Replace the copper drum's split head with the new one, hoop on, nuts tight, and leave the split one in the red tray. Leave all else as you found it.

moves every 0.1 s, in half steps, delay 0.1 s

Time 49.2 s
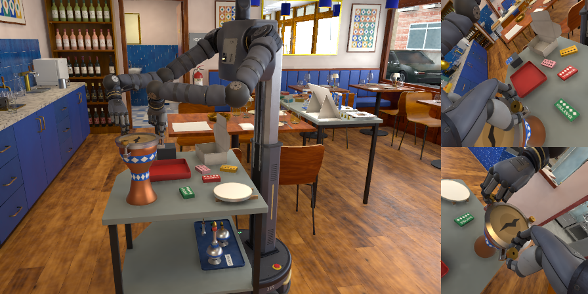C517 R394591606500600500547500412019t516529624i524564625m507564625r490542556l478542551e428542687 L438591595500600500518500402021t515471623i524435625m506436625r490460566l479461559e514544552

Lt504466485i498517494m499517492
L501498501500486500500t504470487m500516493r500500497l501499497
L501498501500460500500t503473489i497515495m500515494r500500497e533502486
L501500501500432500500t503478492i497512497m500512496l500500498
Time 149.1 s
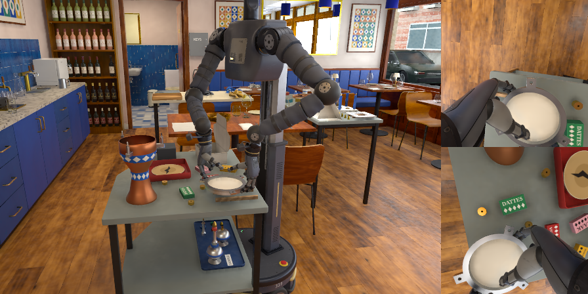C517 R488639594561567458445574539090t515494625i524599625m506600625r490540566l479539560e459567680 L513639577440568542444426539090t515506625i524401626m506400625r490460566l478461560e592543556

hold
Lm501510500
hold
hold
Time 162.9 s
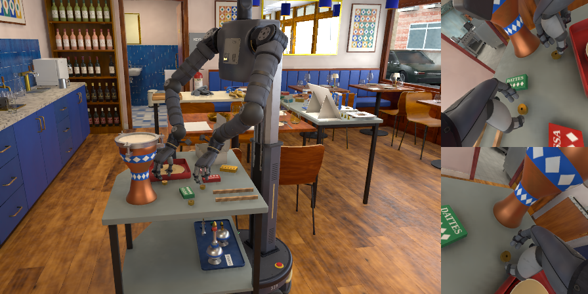C517 R432653627500600500427500432038t515520624i523573625m506573625r490540566l478539560e434557707 L479653615500600500566500575038t515480624i523427626m506427625r490460566l479461560e530566572

Re527524524
Re536530527
Re537528526
Re540530523
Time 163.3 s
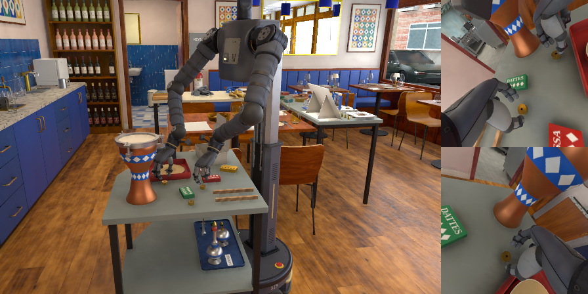C517 R432653627500600500427500432038t515520624i523573625m506573625r490540566l478539560e441563712 L479653615500600500566500575038t515480624i523427626m506427625r490460566l479461560e530566572

Re541528522
Re544528519
Re546526515
Re534520510
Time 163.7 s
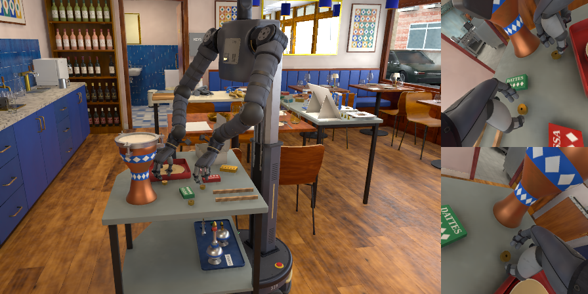C517 R432653627500600500427500432038t515520624i523573625m506573625r490540566l478539560e448567716 L479653615500600500566500575038t515480624i523427626m506427625r490460566l479461560e530566572

hold
hold
hold
hold
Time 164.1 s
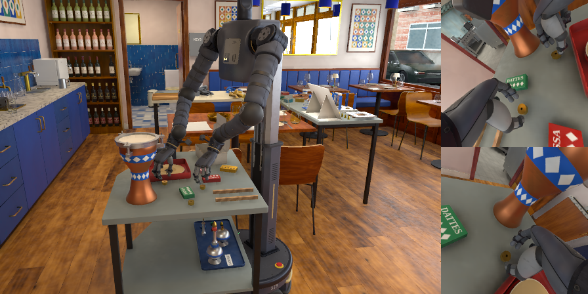C517 R432653627500600500427500432038t515520624i523573625m506573625r490540566l478539560e452570717 L479653615500600500566500575038t515480624i523427626m506427625r490460566l479461560e530566572

R500510500t500501500i500499500m500499500 L500510500t500498500i500502500m500501500
R501520501t501504500i500498500m500498500 L501522499t500496499i500503499m500502499e495502510
R503528500t500501500i501500500m500499500 L501528499t500499500i500501500m500501500
R501530499t501508499i500496499m500496499r500500499l501500499 L499528499t500497500i500505500m500504500
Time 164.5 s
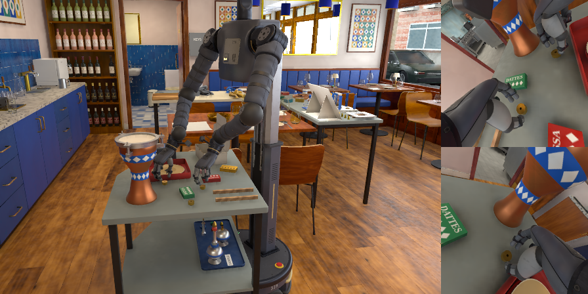C517 R432656627500600500427500432034t515522624i523572625m506572625r490540566l478539560e453570715 L479656614500600500566500575034t515477624i523429625m506428625r490460566l479461560e529566573

R501528499t500502500i500497500m500497500r501500500l501500500 L500526500t500497500m500504500
R501520499t500503500i500496500m500496500r501500500 L500520500t500496500i500506500m500505500
R500510500t499502501i500497501m500496501r500500501 L501512501t500496500i500504500m500505500
Ri500496500m500496500r499500500
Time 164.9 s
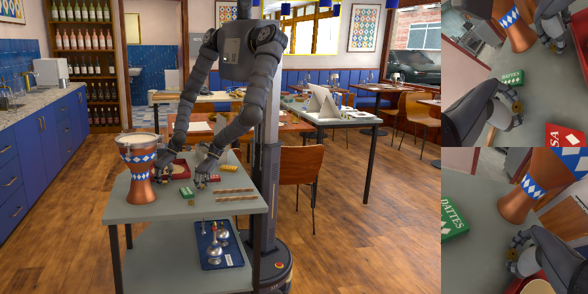C517 R432661627500600500427500432027t515526624i524568625m506568625r491540566l479539559e455571713 L479661614500600500566500575026t515474624i523434626m506433625r490460566l479461560e530568576

R500500500t500504499 Lt500499500m501500500
R500498500t502520494i499490497m500490496r500500497l500500498 L500498500t501490497i499506498m500504498r500500499l500500499
R500486500t502522493i499489497m500490496 L500486500t502479493i499511496m499509496r500500497l501500497
R499472501500496500500t502519494r500500497l501500497 L499470499t502475491i498514495m499512495
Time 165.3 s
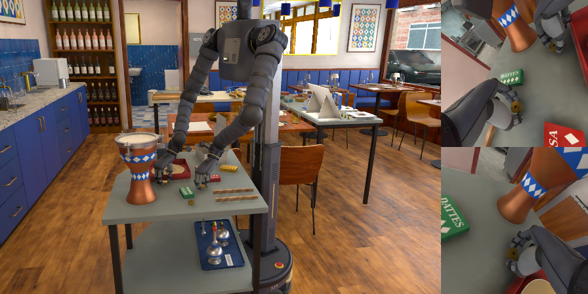C517 R432661627500600500427500432020t515530624i524565625m506564625r490540565l479539558e455571713 L479661614500600500566500575021t515472624i523436625m506435625r490460565l478461559e530568575

R493454501500488500500t501517495r500500497 L496450496t502478493i498513496r500500497l501499497e496482471
R486440502500480500500t501515495m499492497r500500497l501501497 L492434488500498500500i498513496m500511496r500500497l501500498e493476463
R471430504500472500500t501514496i498492498m499493498r500500497 L483418475500496500500m500510496l500500498e494468454
R459424508500468500500t501512497i498493498m500494498r500500497l500500498 L475410463500496500500t502482494i499510497m500508497r500500497l500500498e495464450
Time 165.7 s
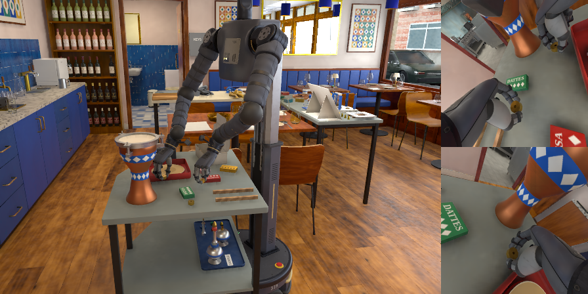C517 R431652627500600500433500426020t515530624i524565625m506564625r490540562l479539556e449568718 L478651613500600500565500576019t515471624i524437625m506436624r490460562l479460556e529564570

R450420510500466500500t501510497i499494498m500495498r500501497l500500498 L468410456500494500500t502485496i499508498m500506498l500500498e494460452
R450420513501468499500t501509498i499495499m500496499l500500498 L466412450500494500500t502488497i499507498m500505499r500499497l500499498e494458454
R453420511500470497500t501508498r500501498l500501498 L463414447500492500500t502491498i498506499m500504499l500499498e492456456
R456420511499470499500m500497499 L460416447500492500500t501493498i498505498m500503499r500499498l500499498e491456460
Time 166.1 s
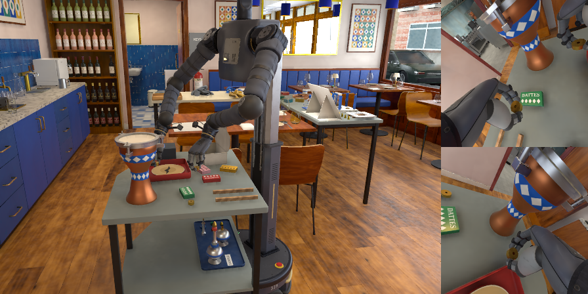C517 R420633629500600500455500411021t515529624i524565625m506564625r490541558l479540553e430550725 L471630603500600500562500579020t515471624i524437625m506436625r490460558l479460553e528554557

R459420508500468500500t501507498r499501498 L457418447500492500500t501494499i499504499m500502499r500499498e490456466
R463418507500470500500t500506499i500496499m500497499l500501499 L456420446500490500500t501495499l500499499e490456468
R467418503500470500500m500498499r499502500l500501500 L454422447500490500500t501493499r499498500e486458472
R470418497501470499500 L453422445499490499500t501492498i499505499r499498500e484458477
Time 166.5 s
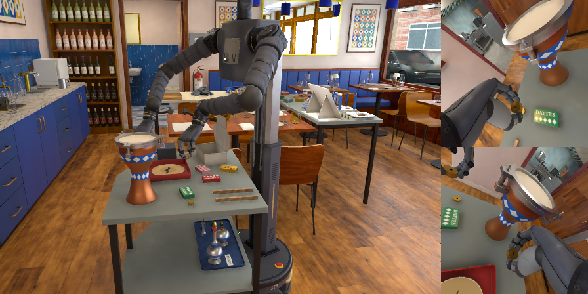C517 R412618631499600500473500404021t515528624i524565626m506564625r490542556l478541551e422537727 L463614593500600500557500582021t515472624i524436625m506436625r490459556l478459551e526546552

R471418492501468499500r500501501 L447424448500488500500t501491498i499506499m500504499e478460482
R474418486501468499500t501505499i499497499r500500501 L442426448500488500500
R477422478501468499500r500499501l501499501 L436430450500488500500t501493498
R477426469499466499500t501504499r500499501 L430434453500486500500t500494499i499505499m500502500
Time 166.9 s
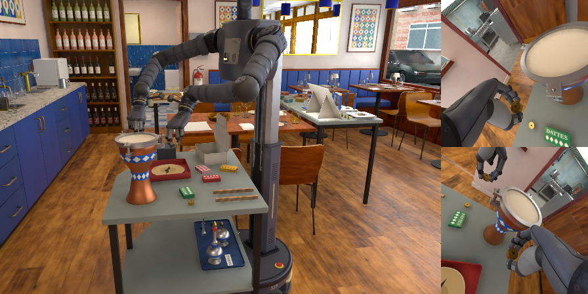C517 R406601630499600500496500400021t515528624i524565626m506565625r490543557l478542552e415522726 L451598581500600500550500587021t515472624i524437626m506436625r490457556l478458551e522538547

R475434461499466499500t500505498l500499501 L423444457499486501500t500496499i499504499r500501501l501501501e451468509
R473442452500466500500t500506498 L416450458499486501500i499503499m500501500r500501502l501501502e444468516
R471454445500466500500t500509498i499496499m500497499 L408460462499486501500t501497500r500501503l501501503e439474525
R470466441500466500500t501512497i499493498m500495498r500501499l501501499 L405472464500486500500i500502499m500500499r500501503l500501503e435478535
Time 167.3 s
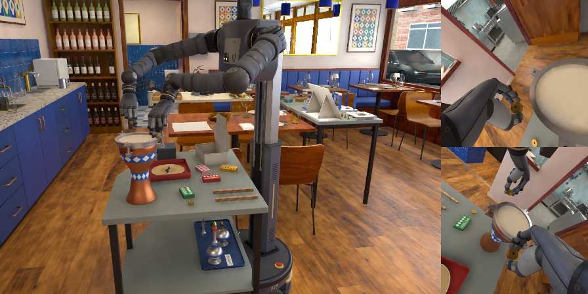C517 R399585620500600500524500403022t515528624i524565625m506564625r490542558l478540553e412518714 L432584571500600500539500592021t515473624i524437626m506436626r490458558l479459552e509530551

R469480442500470500500t502516496i499491498m500493498r500501498 L408484470500486500500t501498499r500501503l500501503e434482544
R471490445500474500500t502515496l500501499 L416492476499488501500t500498499r500501503e438486548
R481498461500480500500i499492498 L438498486499492501500l501500502
R488500475500486500500t501512497i499493498m500495498l500500499 L461500493499494501500t501493499i499504499m500502500
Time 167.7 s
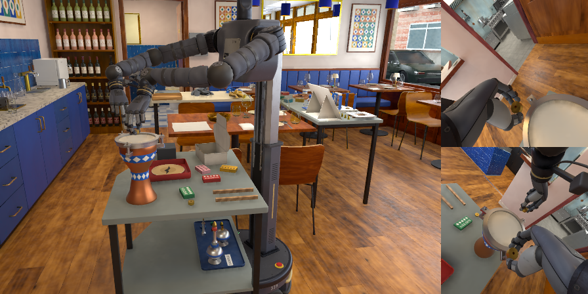C517 R393581608501600500544500410020t515529624i524565626m506564625r490543557l478542552e413519696 L413581565501600500531500595022t515473624i524437626m506436625r490459562l478460556e496526560

R495502488t501509498i499494498m500496498 L480502496t501488497i499506498m500504499r500500499l501500499
R497500494500496503500t500507499i499496499m500497499 L489500499t502484496i499508498m500507498r500500497l500500498
R499500499t500505499m500498499 Lt501486497m500506498
Ri499497499r500500501l501500501 Lt501489497i498507498m500505498r500499497l500499498
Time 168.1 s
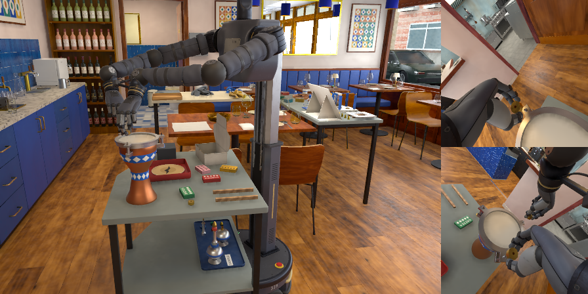C517 R392582605500600500549500413021t515528624i524565625m506564625r490543556l478541551e414519692 L409581564500600500529500596020t515471624i524437626m506436625r490459561l479460555e493526563

Rt501504499m500499499r500500502l501499502 Lt501491498i498506498m500504499r500499497l501499498
Rt501503499i500498499r500499503l501499503 Lt501494498i499505498m500503499l501499498
R501502501t501505499m500499500 L500502500t501496499i500503499m500501500r500499499l500499499
R501514499t501508498i500496499m500497499 L503514500t501497499r500500501
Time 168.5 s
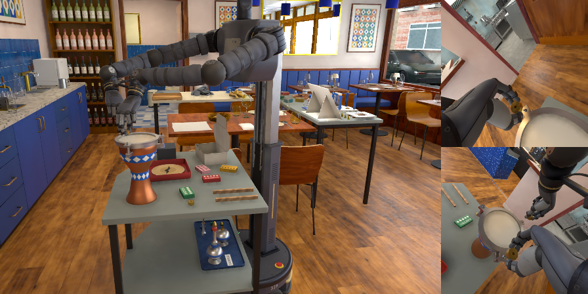C517 R391582605500600500549500413022t515527624i524565625m506564625r490542559l479540553e414519692 L409582564500600500529500596021t515472624i524437625m506436625r490458558l479459553e493526563

R500526497t501513497i499494499m500495499r500500499l500500499 L503526500t501495499l500501501
R500528497i499493498m500494498r500501498l500501498 L501530499t501493499i499504499m500502499
R500526497r500501497 L499524499t501492499i499505499m500503499l501500500
R500520500t500510497m499495498 L500518500t501492498r500499499
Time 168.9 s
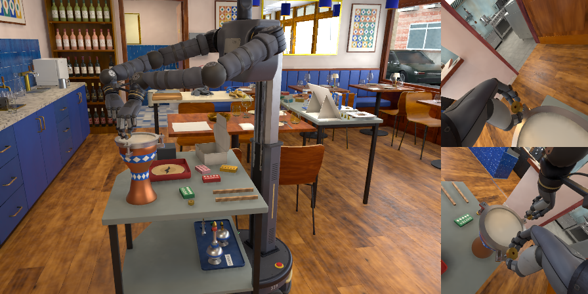C517 R391587605500600500549500413020t515529624i524565625m507564625r490542558l478541552e415522690 L409587564500600500529500596021t515472624i524437625m506436625r490459559l478460553e493529564

R500514500t500509498i499495499m499496499l500501499 L501514501t501493498l500499499
R501514501t500508498m500497499 L501514501t501495499i499504499m501502499
R501516501 L500512500t501496499i499503499m501501499r500500501l500500501
R501514501t502507499 L500508500t501497499r500501502l501501502
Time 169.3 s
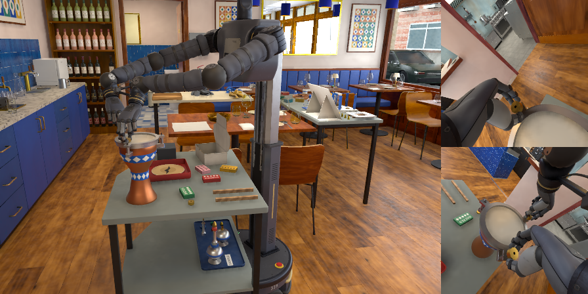C517 R391589605499600500549500413020t514529624i524565625m506564625r490543557l478542551e416524690 L409590564500600500529500596021t515472624i524437626m506436625r490458558l478459552e493530565

Rt502506499i499496499
Rt501503499l501499501 Lt500494499i499504499m500502500r500501502
Rt500501500m500498500r500500501 Lt501490498i499506499m500504499r499500500
Rt500499500i499498500m500499500r500499502l501499502 Lt501485496i499508498m499506498r500499498l500500499
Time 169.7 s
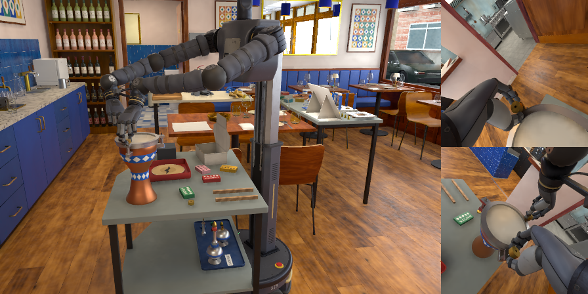C517 R392591605500600500549500413017t515532624i524564625m506563625r490543557l478542551e416524690 L409591564500600500529500596022t516473624i524437626m507436625r490459560l479460554e494530565

Rr500499503l500499503 Ll500499498
R498500504i500499500m500499500l500499502 Lt501489498i498507498m500505499r500499497
Rm500499500r500500499l500500499 Lt501492498i498506498m500503499l500499498
Ri500500499m500501500 Lt500494498i499505498
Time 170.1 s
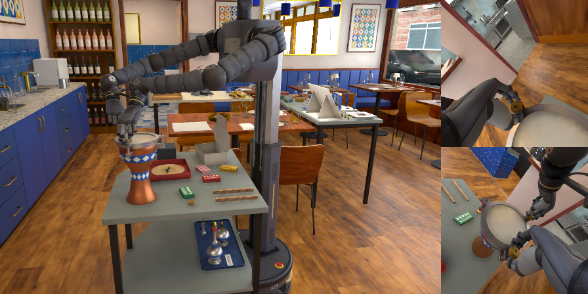C517 R392591605500600500549500413019t515531624i524565626m506564626r490542560l478540554e416524690 L409591564500600500529500596020t516472624i524437626m506436625r490458558l479459552e494530565

R501500504t500498500i500501499m500502499 Lt500495499i499504499m500502499
Rt500496500i500503499m500503499r500501499 Lt500496499m500501499r500500501l500501501
Ri500503500m500503500 Lt501493499i499505499m500502500
R500498500 Lt501491498m500503499
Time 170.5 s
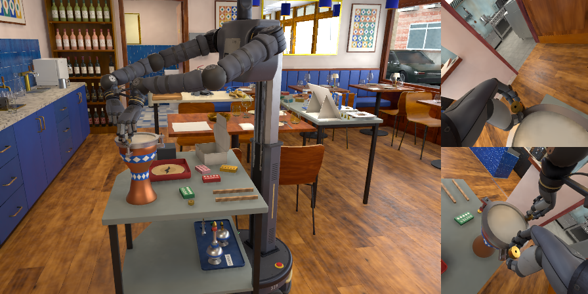C517 R392591605500600500549500413025t515528624i524568625m506567625r490542558l478541552e416524690 L409591564500600500529500596021t515472624i524436626m506436625r490458557l478459552e494530565

Ri500500501m500502500r500500501 Li499506498r500500499l501499499
Rt500499500m500501500r500498503l500499503 Lt500493499
Rr500498504 Lt500495499i499505499m500502499
Rt500498501r500499502 Lr500500501l500500501
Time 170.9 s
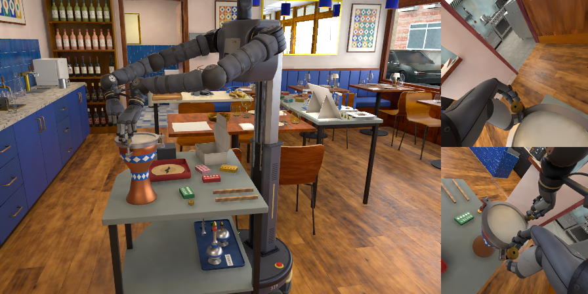C517 R391591605500600500549500413027t515526624i524568626m507569625r490541560l478540555e416524690 L409591564500600500529500596021t515472624i524437626m506436625r490458557l479458551e494530565

Rr500500502l500500502 Li499504499
Rr500500502 Lt500496499m500502500r500500502l500501502
Lt500497499i499504499r500501502
Rr500500502l501500502 Lm500501500l501501502
Rt500505500i500496500m500496500r500500503l501499503 Lr500501502
Rt500507499i499496499m500497499 Lt500495499m500502499
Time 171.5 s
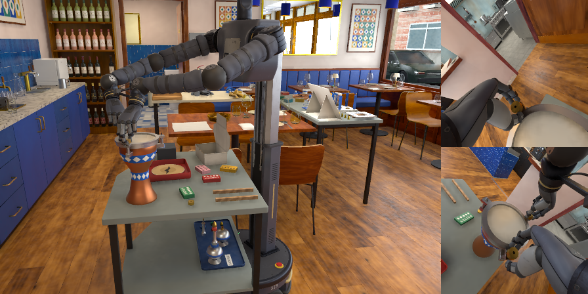C517 R391591605500600500549500413027t515526625i524568626m506568625r490541564l479539558e416524690 L409591564500600500529500596022t515472624i524436626m506436625r490459560l479460554e494530565

R501498501t501518495i499490497m499492497r499500500l500500499 Lt500494499i499505499m500503499r499500500
Rt502518494i498490497m499492497r500500497l501500497 Lt501493499r500499498l500500499
R501498501500504500500t501509497i499494498m500497499r500500497 L500500500500504500500i499505498l500499498
R503498500500526500500t502510497i499493498m500497499r500500497l501501497e490490528 L500500500500524500500r500499498
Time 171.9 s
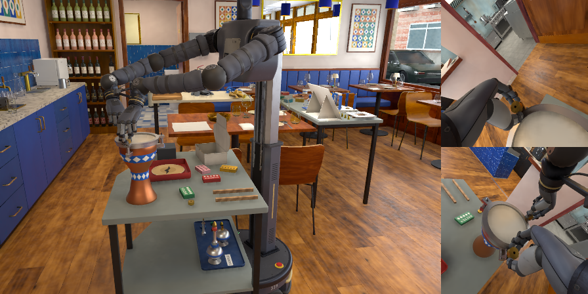C517 R392591606500600500548500412020t515530624i524565625m506565624r490540563l479539557e416524691 L409591564500600500530500595021t515472624i524437626m506436625r490458559l479460554e494530565

R501498499500548500500r500500497l501500498 L500500500500548500500t500495499i500504499m500502500e532492460
R501496501500558500500t502512497m500496499l500500498e485472549 L503500500500558500500t500496499i500503499r499500500l500500501
R501496501500560500500r500500497l500500498 L503500500500560500500m500501499r500501501l500501501
R500498500500560500500t502513496i499492498m500495498l500500498 L501500499501560501500t500497499i499503499r500501502l500501502
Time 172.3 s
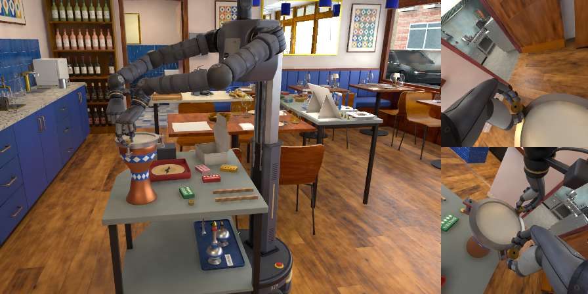C517 R392591606500600501511501401020t515530624i524565625m506565625r490540560l479539554e413519700 L409591564500600499564500577021t515472624i524437625m506436625r490458559l478459554e501529556

R501498501500560500500t502513496m500494498r500501497l500501498 L501500499501558501500m500501499
R501498501499558499500t501510497i498493498m500496498e494480511 L501500499500556500500t500494499i499504500m500502500l501500501
R503498500499558499500t501510497e501510513 L501500499500556500500t500490498i499506499m500504499r500500499l501500499
R503498500500558500500r499501499l500501499e508536512 L501500499500558500500t501487497i499508498m500505498r500499498l501499498e519480477
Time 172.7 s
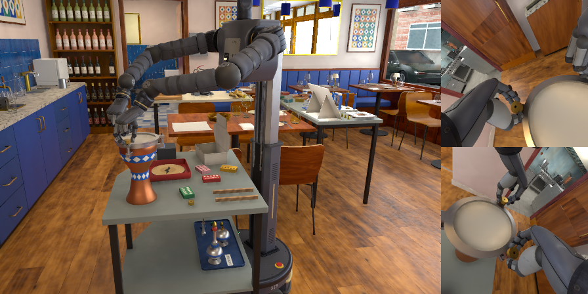C517 R392591606500600500469500405020t514530624i524565625m506565624r491541557l479540552e412516703 L409591564500600500590500543021t515472624i524437626m506436625r490459560l479460555e507527550

R501498499500560500500e514552506 L501500499500558500500t500491498i499506498m500504499r500499497e514470479
R500498500500562500500t503513496i499491498m500494498r499501499l500501499e519560497 L501500499501560499500t500493498i499505498m500502499l500499498
R500496500500564500500t503516496i499490498m500493498r500501499e519554485 L501500499501562499500t500495499i499504499
R500496500501566501500t503516495i499490497 L503500497500564500500t500496499i499503499m501501500r500500501l500500501
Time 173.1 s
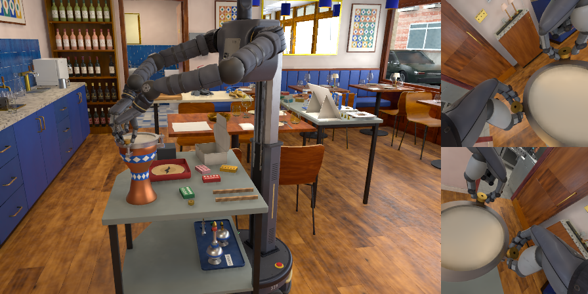C517 R392591606501600500431500428020t515530624i524565626m506565624r490542556l478541551e415527703 L409591564501600500600499500021t515472624i524437626m506436625r490458558l478459552e509522547

R500496500501566501500t502514496i498491497m500494498 L502500496500564500500
R500496500500564500500t501507498i499495498m500497499 L500500497500564500500i499504499l500501502
R500496500500564500500t501506498i499495499m500498499r500501500 L500500497500564500500m500502499r500500501
R500498500501564501500t500504499i499497499m500499499 L501500499500564500500t499498499i500503499m500501499
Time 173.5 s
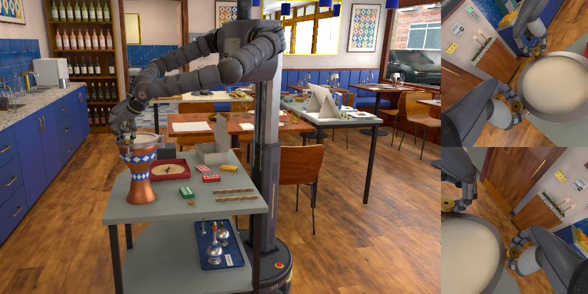C517 R392591605501600500405500468021t516530624i524566625m506565625r490543556l478541551e418532694 L409591564500600500589500454022t516472624i524436626m507436625r490458559l478460554e506525550

R500498500501562501500t500501500i500499500m500499500r500499500e517508444 L500500497500564500500t500499500i500501500m499500500r500500499l500499499
R501498501500542500500t500499500i500501500m500501500r500499500 L501500499500544500500t500501500i500499500m500499500r500500499
R501498501500496500500t500499500i500502500m500503500 L501500501500496500500t500503500i499498500m500497500
R501500501500456500500t500498500i500504500m500504500 L501500501499456499500t500504500i499497500m501496500
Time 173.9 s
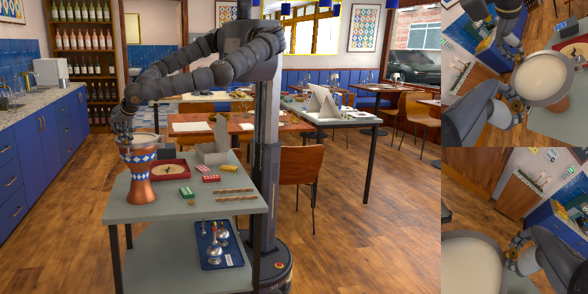C517 R392591605500600500400500493024t515527624i524567625m506566624r490542556l478541551e420534688 L409591563500600500575500434025t516474624i524434626m506434625r490458559l478459553e501526554

R501498501500438500500 L504500502499438499500m500496500e540486461
R501498501500434500500m500501500 L503498503500434500500t500501500i500498499
R501500501500434500500t500498500r500499503l501498502e484478547 L503500503501434501500
R499502501500432500500t500498500r500499504l500498505 L500500503501434501500i500499500m500499500r500500501l500500501e519502488
